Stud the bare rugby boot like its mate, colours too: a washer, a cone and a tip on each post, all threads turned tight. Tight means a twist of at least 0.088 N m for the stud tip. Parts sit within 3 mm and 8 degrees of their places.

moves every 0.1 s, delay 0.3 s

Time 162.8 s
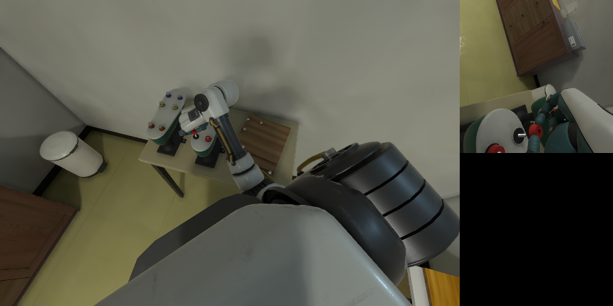C562 R466643353489595529406500466007t518531607i519561608m507545563r489543556l478542551e521628285 E467561

R498504502
R497508504
R498510504
R499508501
R500506499
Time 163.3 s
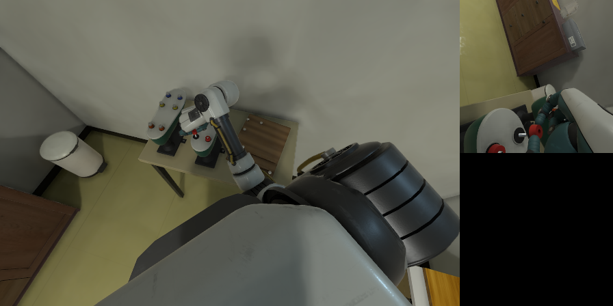C562 R465645354489595529406500466007t518531607i519561608m507545563r489543556l478542551e521628285 E467561

R500504499
R499502499
R499502499
R499504499
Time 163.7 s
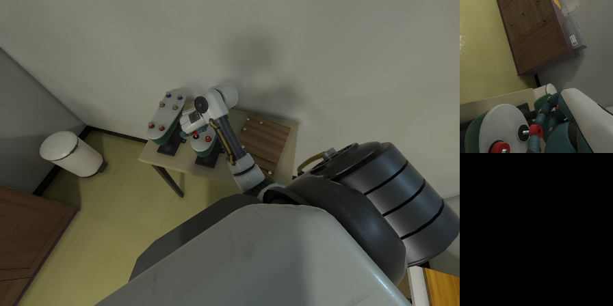C562 R465648354489595529406500466007t518531607i519561608m507545563r489543556l478542551e522628285 E467561

R499506499
R499507499
R499506499
R499504499
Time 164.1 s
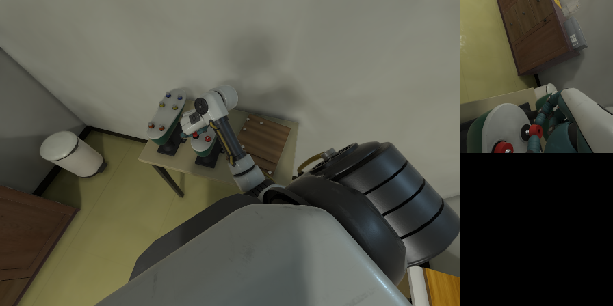C562 R465649354489595529406500466007t518531607i519561608m507545563r489543556l478542551e522629284 E467561

hold
hold
Rt499504498i500494497
Rt500501499i500498499
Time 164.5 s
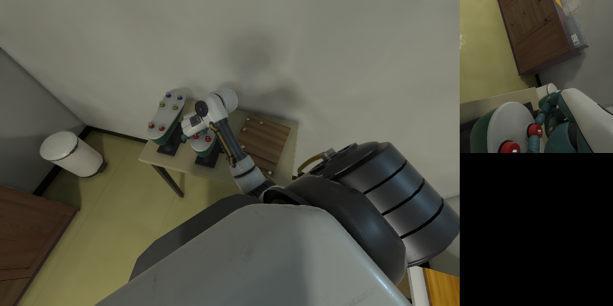C562 R465652354489595529406500466007t518531607i519561608m507545563r489543556l478542551e522629284 E467561

Rt500499500i500501500
Rt500496501i500503500
R499498499t500496501i500504500
Rt500497500
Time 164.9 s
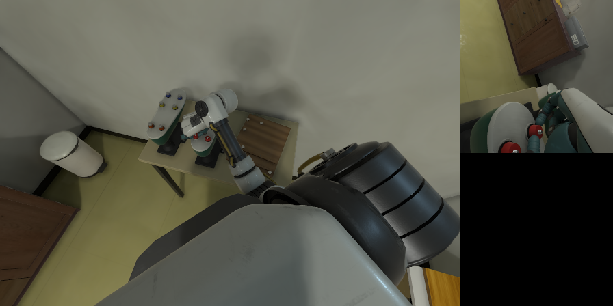C562 R465652354489595529406500466007t518531607i518561608m507545563r489543556l478542551e522629284 E467561

Rt500500499i500502500m500499505r500499502l500500502
Rm500500506r500498506l501498505
R500496500i499500500m500500506r500499504l500498503
R501485500500501500500t499501500m500500506l501498505
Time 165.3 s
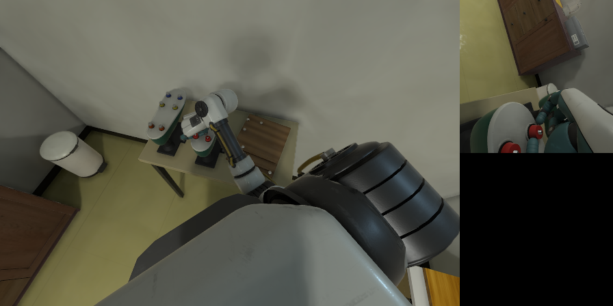C562 R465652354489595529406500466013t518527607i518565608m507544564r490542556l478542551e522629283 E467561

R504472501499502500500r500500502l500500503
R519465505498505500500m500499503
R535467511496507500500r500500502l500500502
R549478515495509499500m500500501r500500502l501499502
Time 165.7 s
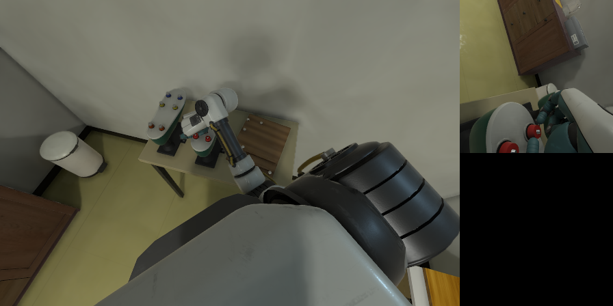C562 R465648354489595529406500467011t518528607i517566608m507544572r490541561l478539556e522628285 E467561

R555488517494509499500r500500502l501500501
R557496517494509500500r500500502l501500501
R556500518495509500500
R551510521495509500500r500499501
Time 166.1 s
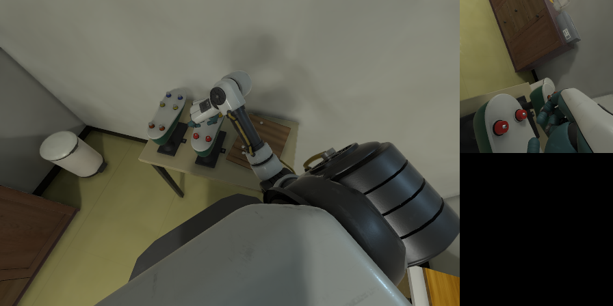C562 R480638359493597525403499476011t517529607i517566608m507543574r490541564l478539559e548624297 E467561

R544521525495509500500r500499501
R534534528495509500500
R524543530495509499500
R515549530495509499500
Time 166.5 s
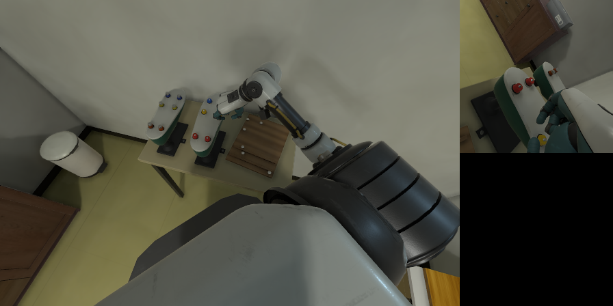C562 R503642368496598517401497490011t517529607i517566608m507544574r490540566l479539560e576608303 E467561

R511551529495509499500
R510552528495510499500
R510551527496509499500
R509549524496509499500
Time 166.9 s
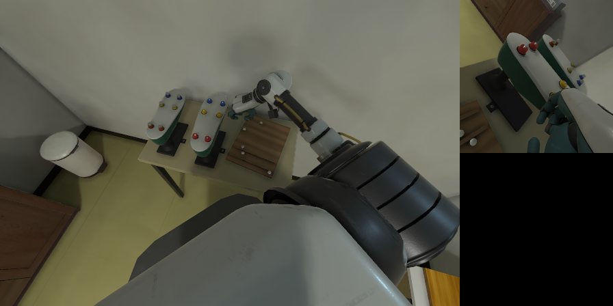C562 R512661380498600509400498503011t517529607i517566608m507544574r490540566l479539560e569612305 E467561

R507546521496508499500
R504540515497507499500
R502534508498505499500
R500522502499503500500
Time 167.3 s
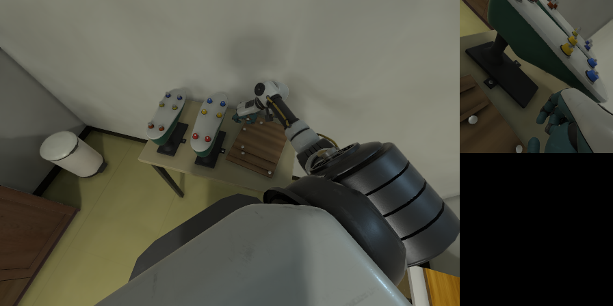C562 R516679389499600503401499515011t517529607i517566608m507544574r490540566l479539560e554614312 E467561

R500509500
hold
hold
R499498498500500499500
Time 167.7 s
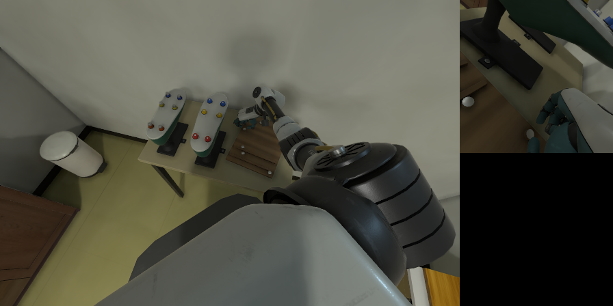C562 R517691392499600500402499521011t517529607i517566608m507544574r490540566l479539560e546612317 E467561

hold
hold
R500501499
R500505498
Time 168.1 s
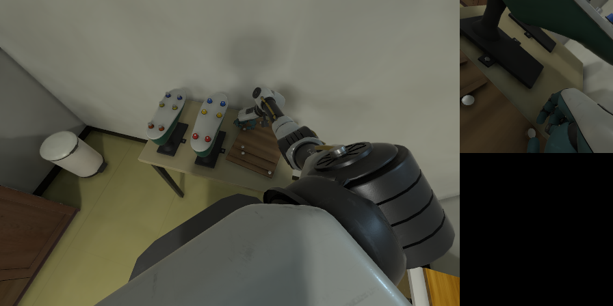C562 R516692392500600500402500521011t517529607i517566608m507544574r490540566l479539560e546612317 E467561

R500507498
R500505498
R499503499
R499502499
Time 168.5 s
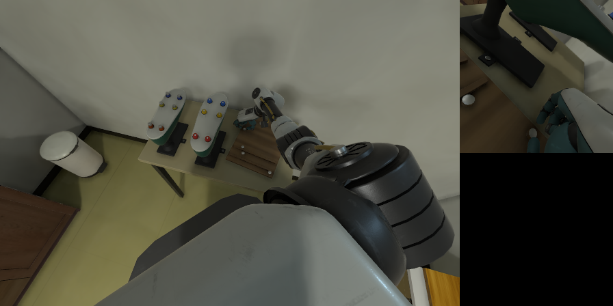C562 R517694392500600500402500521011t517529607i517566608m507544574r490540566l479539560e544611318 E467561

hold
hold
Rt500502500i500498500
Rt500505500i500495500
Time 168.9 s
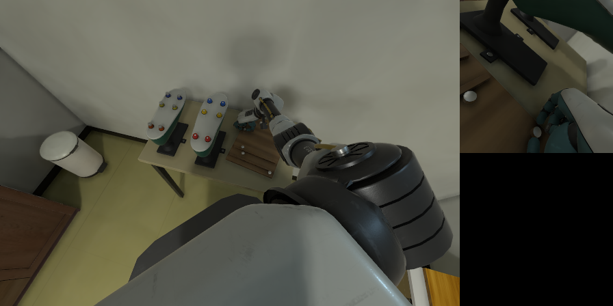C562 R517695392500600500402500521011t517529607i517565608m507544574r490540566l479539560e542610319 E467561

hold
Ri500495500
Ri500495500
R500498498t500498499i500499499
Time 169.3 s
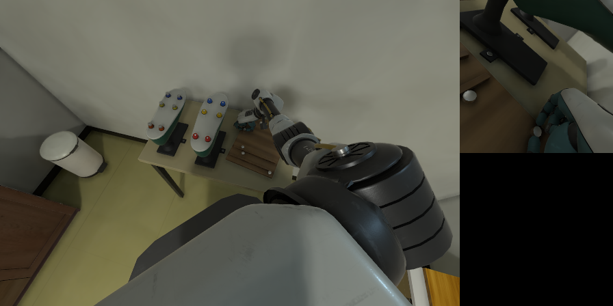C562 R517695392500600500402500521004t517533607i518561608m507544574r490540566l479539560e542610319 E467561

Rt501500498i501498498m500500499r500500499l500500499
Rt501504497i501497497m500500497r500500497l500500497
Ri501496498
Rt500505498i500495499m500500497r500500497l501500497
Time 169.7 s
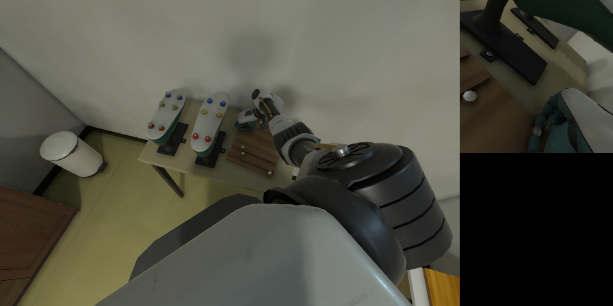C562 R517695392500600500402500521004t518532606i519559607m507544573r490540565l479539559e542610319 E467561

Rm500500497r500500497
Rt500505498i501494498m500500497l501501498
Rm500500497r500501497l500501498
Rm500500497l500500498
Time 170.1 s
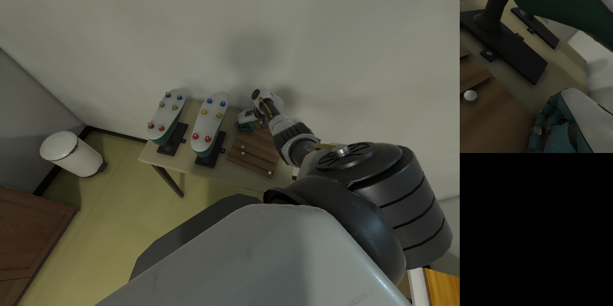C562 R517695392500600500402500521002t518534606i518559607m507544569r490540561l479539556e542610319 E467561

Rm500500497r500501497l500500498
hold
R500497498m500501497r500501498l500501498
hold
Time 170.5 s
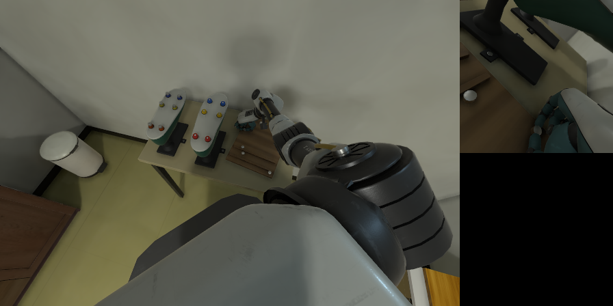C562 R517695392500600500402500521002t518534606i518559607m507544566r490541559l479540553e542610319 E467561

hold
Rr500501499l500501499
hold
hold
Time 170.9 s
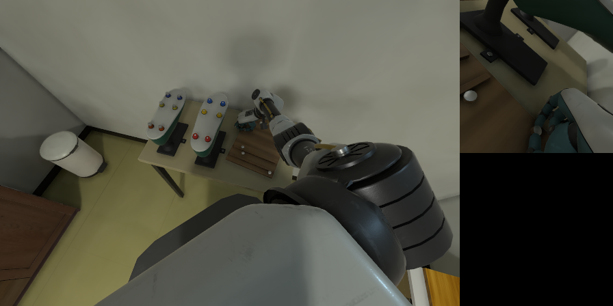C562 R517695392500600500402500521003t518534606i518559608m507545563r490542556l478542551e543610319 E467561

R500491498500499500500
R499482498500497500500
R498471498500494500500
R497461499500491500500
R495452500500490500500
R492447500500490500500
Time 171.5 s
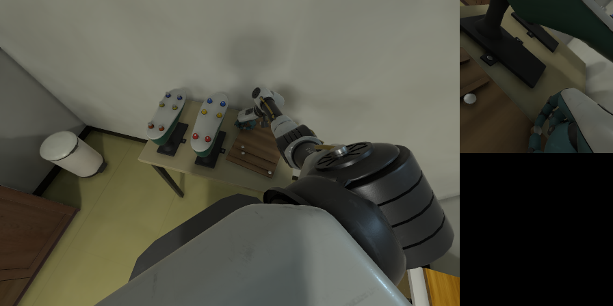C562 R516690392500600500401500517003t518534606i518559608m507545563r490542556l478542551e546612317 E467561

R491444499500490500500
R490443499500490500500
R490444500500490500500
R488445501499490500500
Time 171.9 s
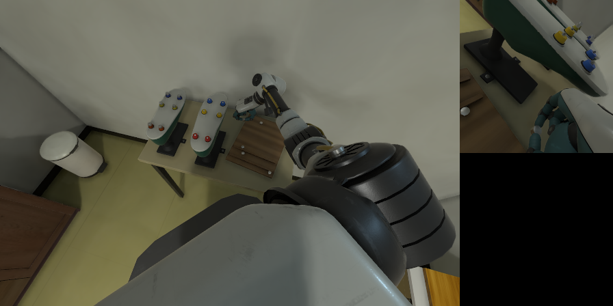C562 R513667392500600501400500501003t518534606i518559608m507545563r490542556l478542551e552610317 E467561

R481448502499490500500
R473454503499490500500
R462471504500490500500
R457487505500490500500
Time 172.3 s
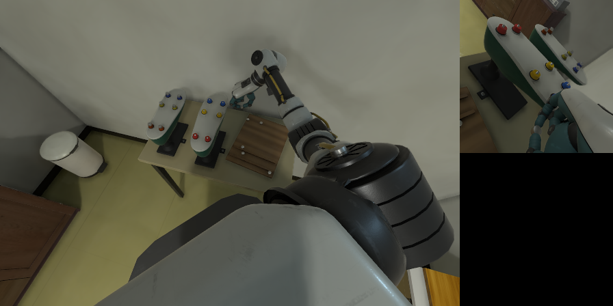C562 R507647393500600500401500488003t518534606i518559608m507545563r490542556l478542551e551606322 E467561

R461502504500491500500
R473507503500493500500
R487507500500496500500
hold
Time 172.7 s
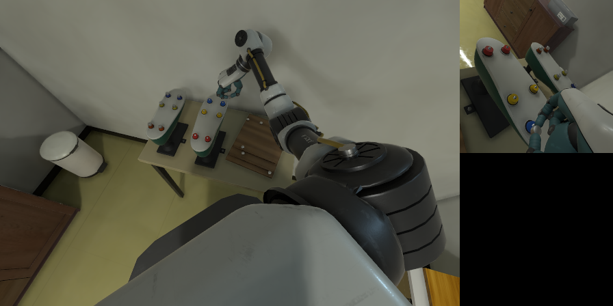C562 R494642395500600500403500476003t518534606i518559608m507545563r490542556l478542551e535602328 E467561

hold
Rt500504499i501493497r499501500
R499498499
hold
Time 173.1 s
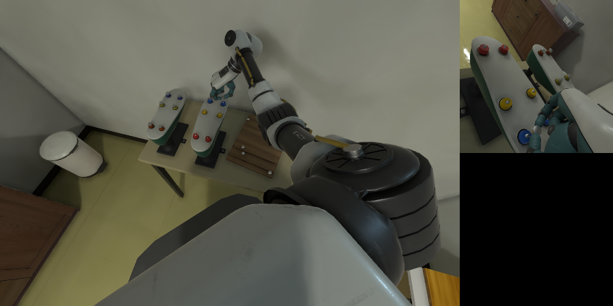C562 R491645395500600500404500473003t518534606i518559608m507545563r490542556l478542551e531601328 E467561

hold
R500502498
R500506498
R500508498
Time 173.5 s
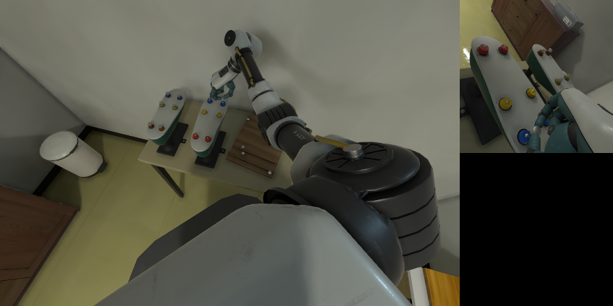C562 R491645396500600500404500473003t517533606i518558608m507545563r489543556l478542551e530601329 E467561

R500506499
R500504499
R500502499
R500501499
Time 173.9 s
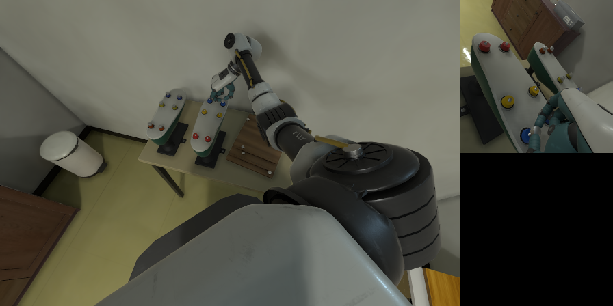C562 R491648396500600500404500473003t517533606i518558608m507545563r489543556l478542551e530601328 E467561

R500501498500501500500
R500500498500508500500
R500499498500516500500
R501498498500524500500
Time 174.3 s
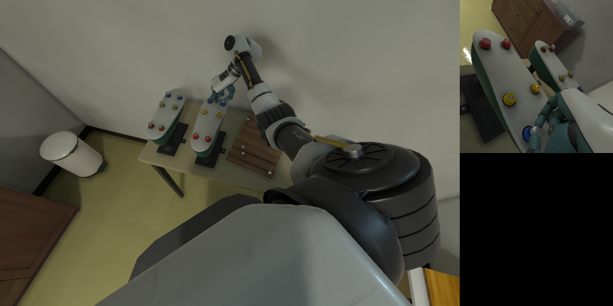C562 R491649396500600500404500473003t517533606i518558608m507545563r489543556l478542551e530601328 E467561

R501498498500529500500
R501498498501532500500
R501498498501532500500
R501497498500528500500
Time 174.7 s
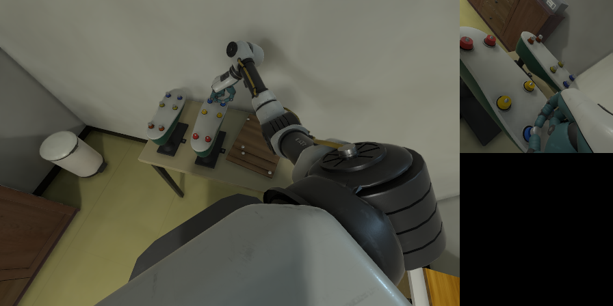C562 R491649396500600499400500508003t517533607i518558608m507545563r489543556l478542551e536608322 E467561

R500495498500523500500
R500495498500514500500
hold
Rt502505497i501493495
